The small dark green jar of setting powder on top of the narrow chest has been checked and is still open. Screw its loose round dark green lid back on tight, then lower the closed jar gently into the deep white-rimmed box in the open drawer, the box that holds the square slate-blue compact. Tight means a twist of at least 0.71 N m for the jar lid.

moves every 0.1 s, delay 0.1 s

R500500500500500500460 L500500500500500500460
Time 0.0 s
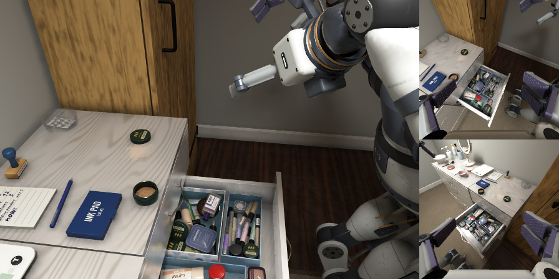C537 R541562450436560452442503582120e608567523 L529559364478567571594494535120e573564283

R493497495498499502460 L494502498499498499460
R483492488494497504460e487502498 L485505494497494497460e492500504
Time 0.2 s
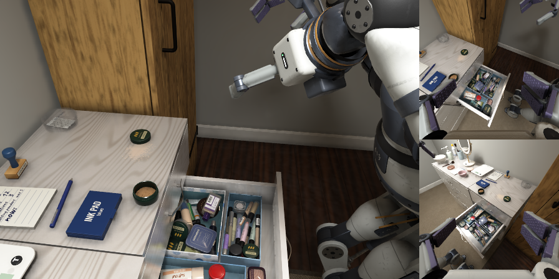C537 R541562449436560452442503581118e607567523 L528559364478568570593494535120e573564283

R470487480489495507460 L473509490495490494500e487499508
R459482475486494509471 L463513488494487493460
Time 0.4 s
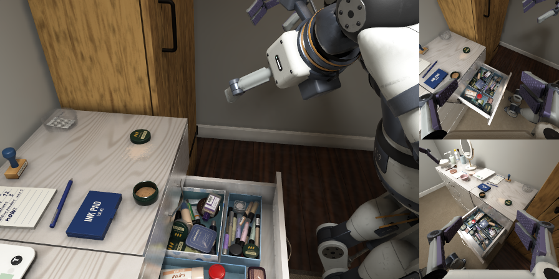C537 R536559446435554446439506579080e603568523 L524561362476571567591492541095e571564284

R454480473484494512500 L459517488493485492476
R453480473483494513500 L459519490492483493500
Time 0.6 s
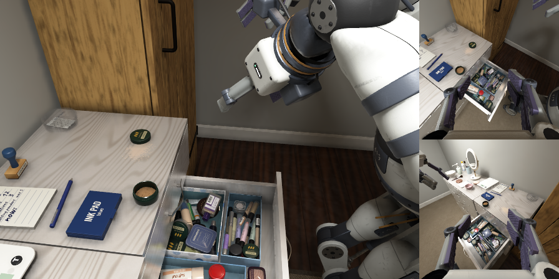C537 R527556440435544438435510576074e598567521 L516564360475575561586489550071e568563287

R454482476483495514500 L461522492492483493500
R454484479483496515500 L461524495492482494500
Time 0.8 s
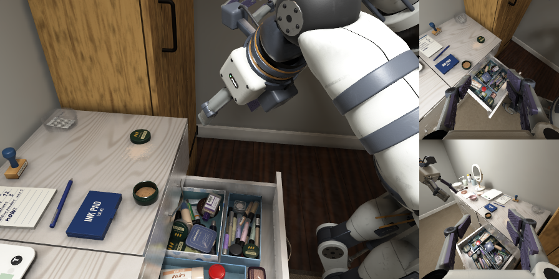C537 R518552435434531432431512572074e593568519 L508568358472579554579487559071e565561290

R456487482483497516500 L463526497493482494500
R458489484483498516500 L464528500493482495500
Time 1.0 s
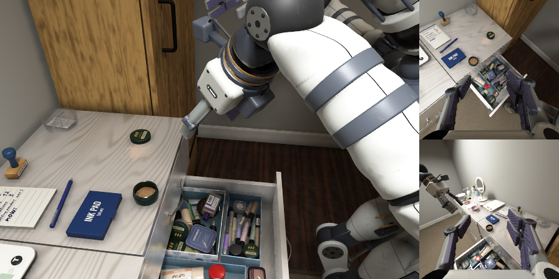C537 R509549431434517427428513568074e588570518 L501573358470583547571487569071e562560293

R460491487483499516500 L466531503493482495500
R462494489483499516500 L467534507493482495500
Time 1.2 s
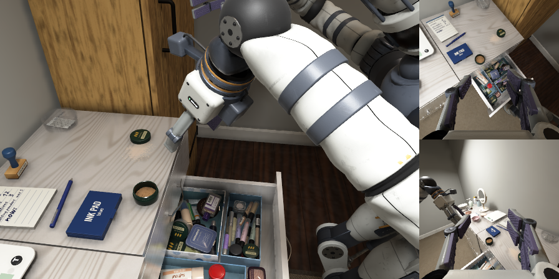C537 R501547428434503425426513566074e583573516 L494579358468586540562487577071e558559296

R465499492484500517500 L469537510493482495500
R469502493485500517500e474530486 L471539513494482496500e488499515
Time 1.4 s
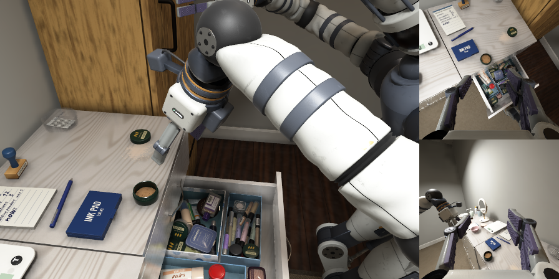C537 R494547426435488425424512564074e578576513 L488586360468589532552489584071e554559301

R474505494485501517500e472549482 L474542516494481497500e480503525
R477508496485501517500e476545482 L477544519494481498500e479503528
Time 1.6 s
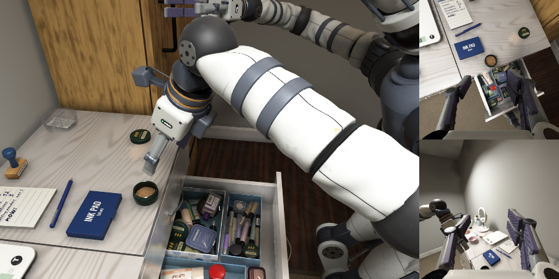C537 R489547424437474427423510563074e572584510 L483594362467591524541491591071e551559305

R480514500485502517500e482529484 L480546523493482498500
R486515501485503517500e486522485 L483546525494482499500
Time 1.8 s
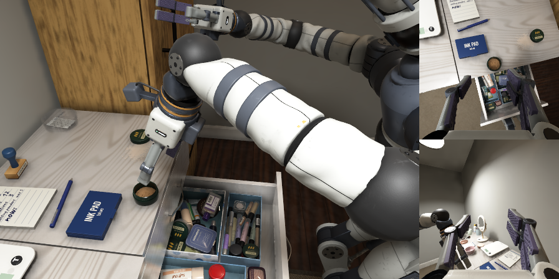C537 R485550423440460431422507563074e569590507 L478603367466593516530494595071e546560311

R492520501485503517500e487529483 L487542524495484499500
R497522500485503516500 L491535521496488499500
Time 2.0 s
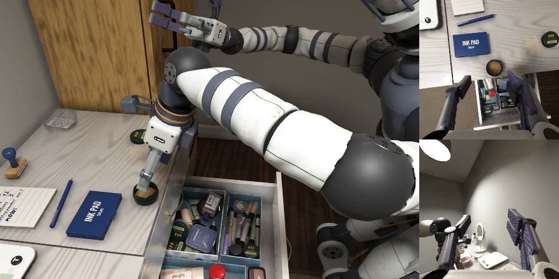C537 R484553424444447436423505564074e566595504 L476611371466594509518498598071e542561318

R502522500487502514500 L495523514498492500500
R505518500490502512500 L498513509499495501500
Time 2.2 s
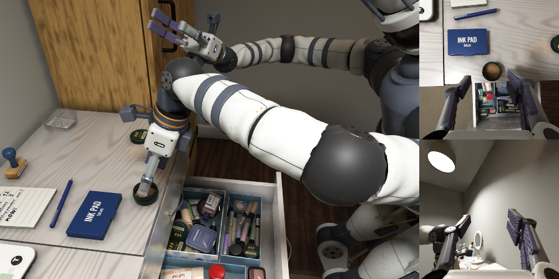C537 R484557424449436443424503564074e564601500 L475616374467594505512499599071e540563323

R504513500494501508500 L499506504
hold
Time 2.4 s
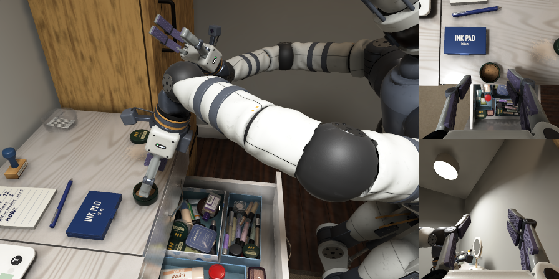C537 R485560424452430446424502565074e564604498 L474618375466594503510500599071e540563324

R500501500499500501500
R500500499
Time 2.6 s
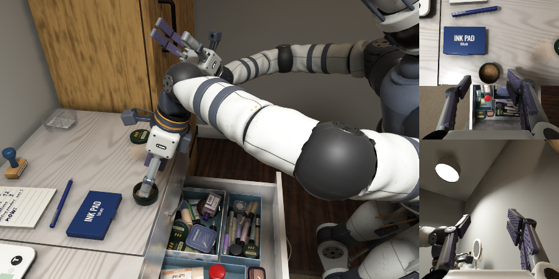C537 R485561424453430447424501565074e563605498 L474618376466594504510500599071e540563324

hold
R500500500
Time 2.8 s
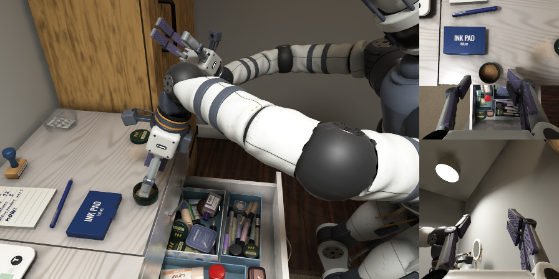C537 R485561424453430447424501565074e563605498 L474618375466594504511500599071e540563324

L499501501
L495507501
L492513501
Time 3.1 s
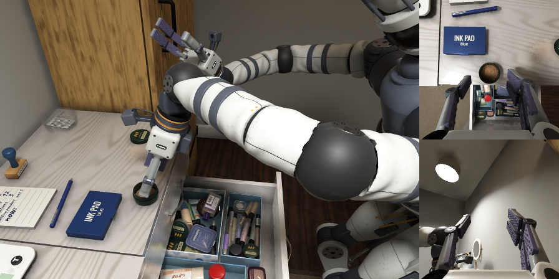C537 R485561424453430447424501565074e563605498 L474618376466594504510500599071e539563324

L490518501
L491518501
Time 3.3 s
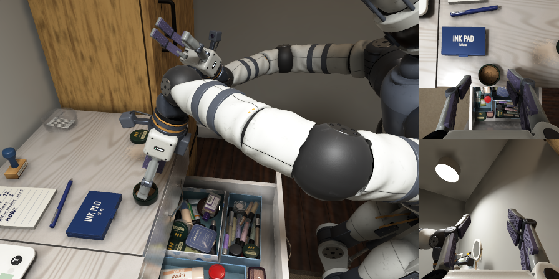C537 R485561424453430447424501565074e563605498 L472621376466594504510500599071e538565325

L494516501
L497513500
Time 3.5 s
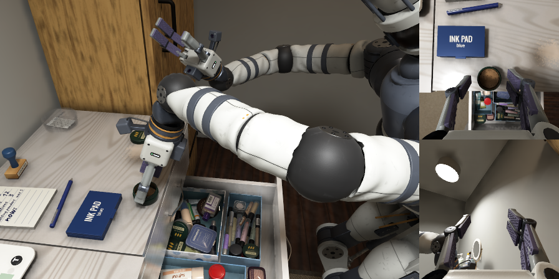C537 R485561424453430447424501565074e563605498 L470625376466594504510500599071e538567326

L498508500
hold
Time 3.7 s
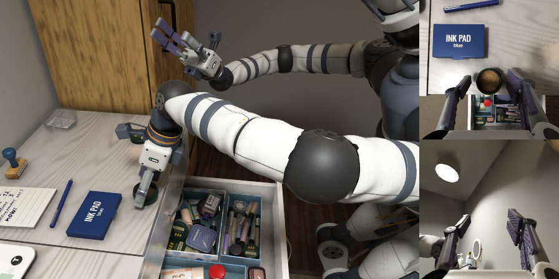C537 R485561424453430447424501565074e563605498 L470627376466594504511500599071e537568326

L500502500
hold
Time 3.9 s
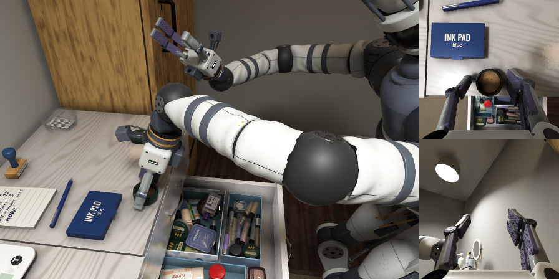C537 R485561424453430447424501565074e563605498 L470628376466594504511500599071e537568326

hold
hold
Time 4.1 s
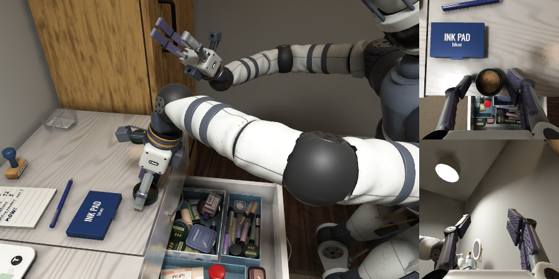C537 R485561424453430447424501565074e563605498 L470628376466594504511500599071e537568326

L500500500500500500478
hold
hold
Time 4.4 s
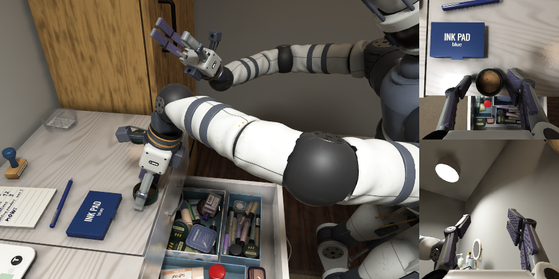C537 R485561424453430447424501565074e563605498 L470628376466594504511500599071e537568326

hold
hold
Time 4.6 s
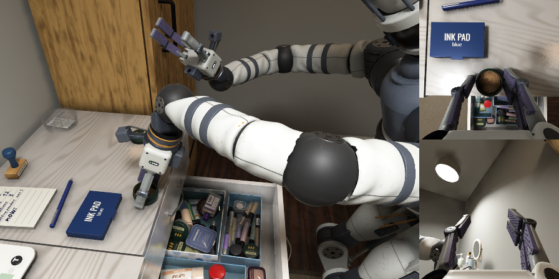C537 R485561424453430447424501565074e563605498 L470628376466594504511500599054e537568326

hold
R501502500499500501500 L500498500
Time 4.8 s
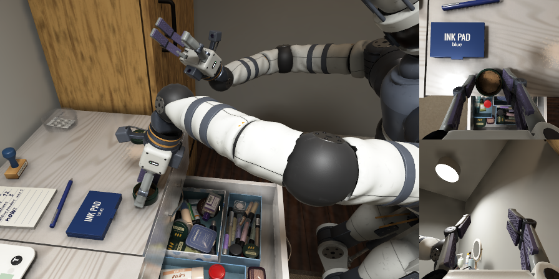C537 R485561424453430447424501565074e563605498 L470628376466594504511500599054e537568326

R504508500496501504500 L502491501500500500494
R508516501493501507500 L506481503
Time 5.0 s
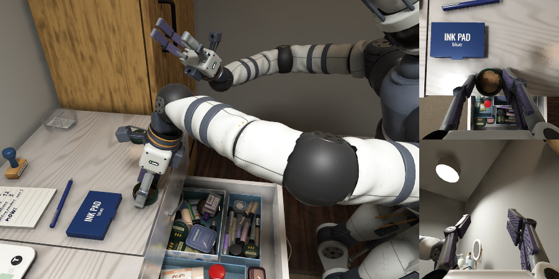C537 R485562424454428448424501565074e563606497 L470627376466594504511500599054e538568326

R515524502489502511500 L512467509500502499500
R522531503487502514500 L518458516500505499500
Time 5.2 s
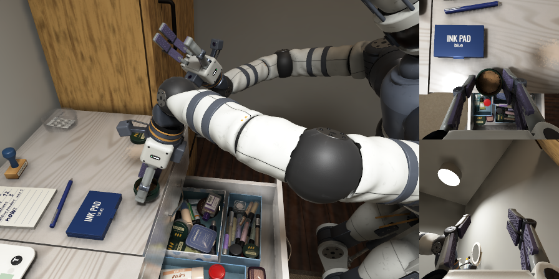C537 R488566424458422453425501566074e563610495 L472621377466594504511500599054e538565326

R528536504485503516500 L522455523500510499500
R533538505484502516500 L524457526500513499500
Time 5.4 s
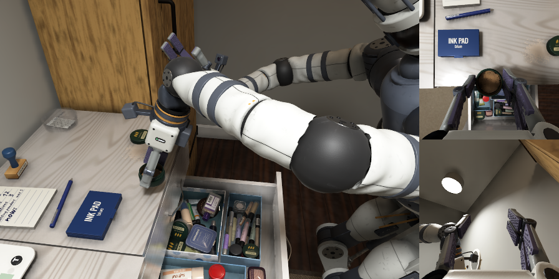C537 R493573425466414462426499568074e564617491 L476613381466594506517500599054e540560327

R537540505483502516500 L526459530501515498500
R540541506483502515500 L527462532501515498500
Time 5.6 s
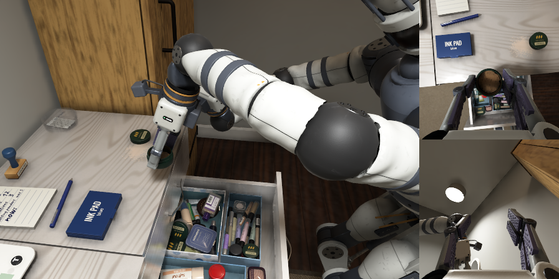C537 R500580426474408472427500569074e565623486 L481604387468594510526499597054e541557328

R543542508483502514500 L529464534501515498500
R542540509484501513500 L530467535501515498500
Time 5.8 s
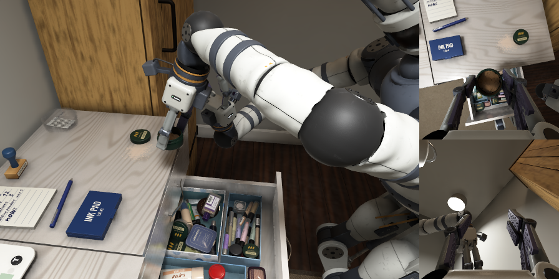C537 R508588428482403483428501570074e567629482 L486597393469594513535498594054e542554331

R537534507486501511500 L531469537501515498500
R527525505489501508500 L531471538501515498500
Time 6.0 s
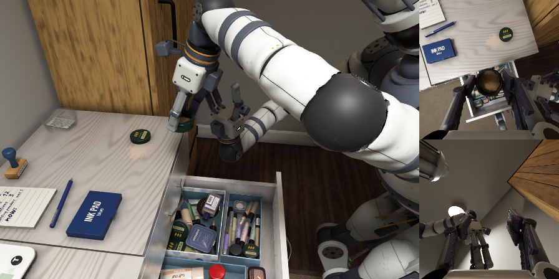C537 R515596429489401492429502570074e569634478 L492591400472595517544497590054e543551334

R515513503493500505500 L532474540501516498500
L533477540501516498500
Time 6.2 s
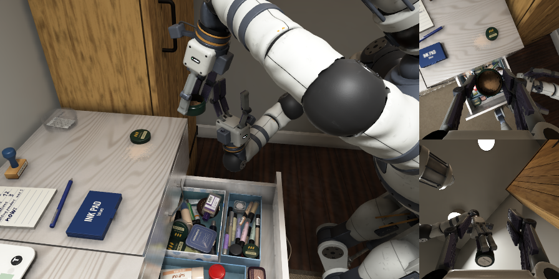C537 R519599430492400498429504570074e570636476 L498586408475595520554496584054e544548339

R501500500 L534483541501515498500
L535487541502514499500
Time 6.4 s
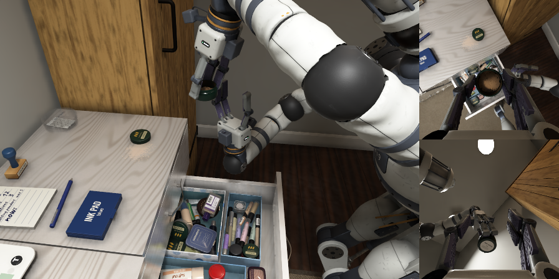C537 R519599430493400498429504570074e570636475 L505582416479595522562495578054e545547344

L532494537501511499500
L527500531501507499500
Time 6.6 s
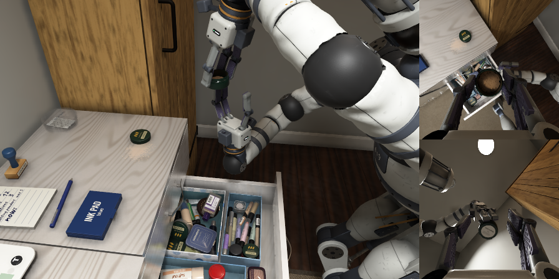C537 R519599430493400498429504570074e570636475 L511581423481595525568495573054e546545349

L520508522
L514513515
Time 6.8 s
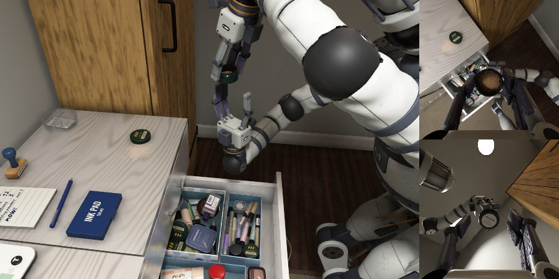C537 R519599430493400498429504570074e570636475 L516582428482595525570494571054e546545352

L508516508
L504515503
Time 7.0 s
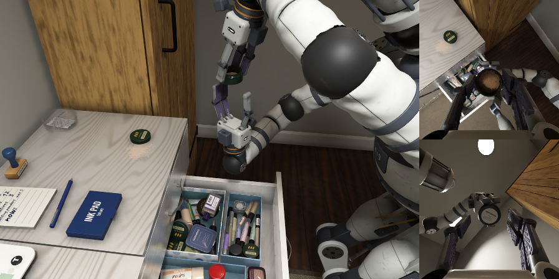C537 R519599430493400498429504570074e570636475 L517585430482595526570494571054e546546352

L501513500
L500511499
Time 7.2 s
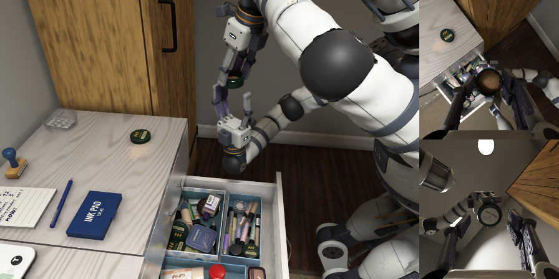C537 R519599430493400498429504570074e570636475 L518588430482595526570494571054e545547351

L500509500
L500507500
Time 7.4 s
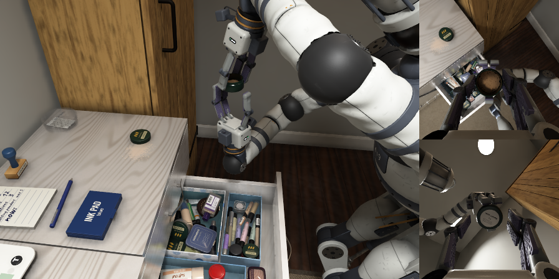C537 R519599430493400498429504570074e570636475 L518589430482595526570494571054e544547351

L500504500
L500502500
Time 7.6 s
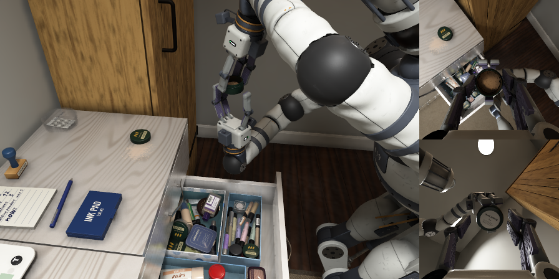C537 R519599430493400498429504570074e570636475 L518590430482595526570494571054e544548351

hold
hold
R500500500500500500468
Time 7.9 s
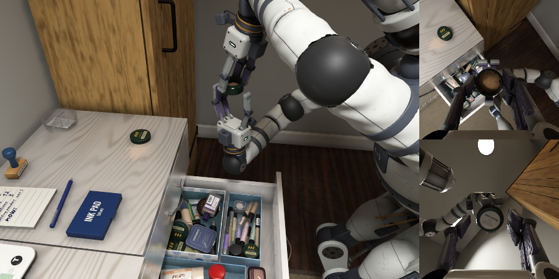C537 R519599430493400498429504570074e570636475 L518591430482595526570494571054e544548351

hold
hold
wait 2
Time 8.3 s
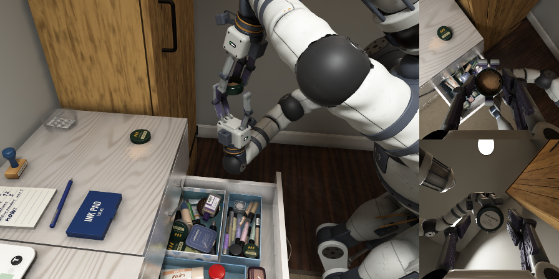C537 R519599430493400498429504570066e570636475 L518591430482595526570494571054e544548351

hold
hold
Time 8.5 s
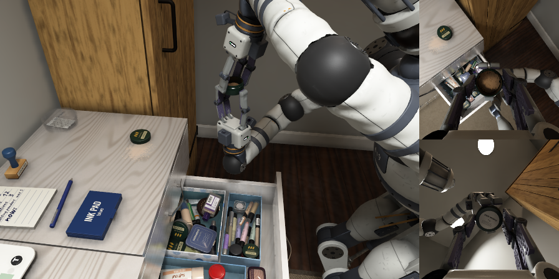C537 R519599430493400498429504570054e570636475 L518591430482595526570494571054e544548351

hold
hold
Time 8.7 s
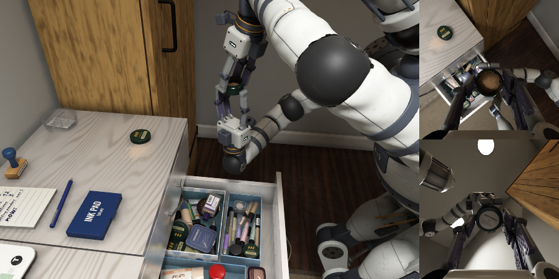C537 R519599430493400498429504570054e570636475 L518591430482595526570494571054e544548351

hold
L500500500500500501514
hold
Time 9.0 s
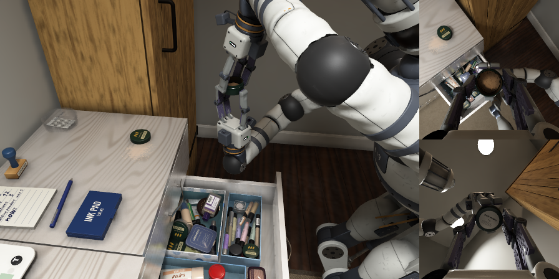C537 R519599430493400499429504570053e570636475 L518591430482595526570494571054e544548351

hold
hold
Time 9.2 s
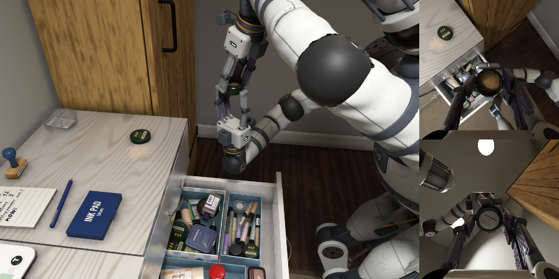C537 R519599430493400498429504570053e570636475 L518591430482595526570494571066e544548351

hold
hold
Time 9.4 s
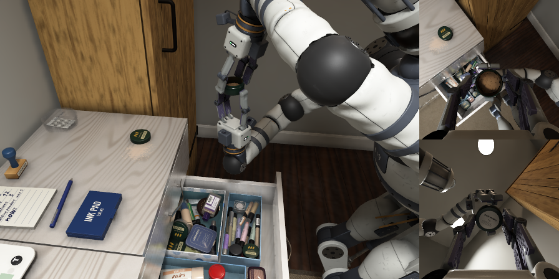C537 R519599430493400498429504570053e570636475 L518591430482595526570494571068e544548351

L499498500
L497488500
L490479500
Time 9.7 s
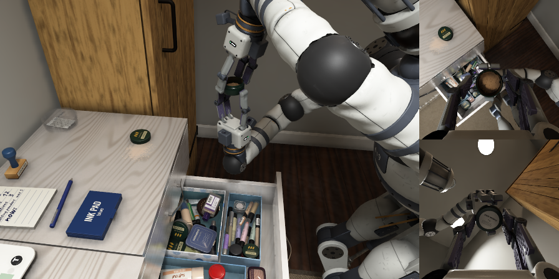C537 R519599430493400498429504570053e570636475 L517589430482595526570494571068e545547351

L474475499501498502500
R500500500501502500500 L459480499502496504500
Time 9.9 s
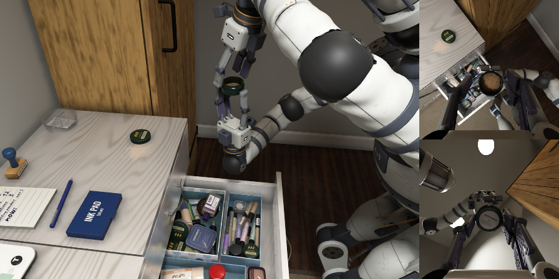C537 R519599430493400498429504570053e570636475 L514584430481595526569494572068e545546353

R500500500501511500500 L448495499504494506500
R500500500502522500500 L446512500504494508500
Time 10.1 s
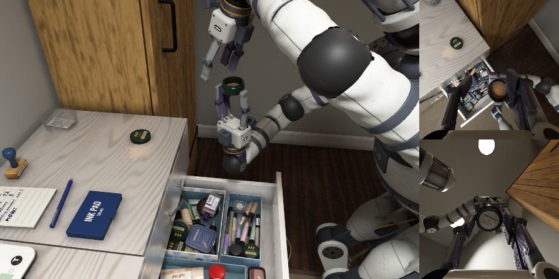C537 R519599430493400498432503574053e570636476 L504582430477594527567495574068e545548356

R500500500502536501500 L447526500504493509500
R499500500503546501500 L450532500504493509500
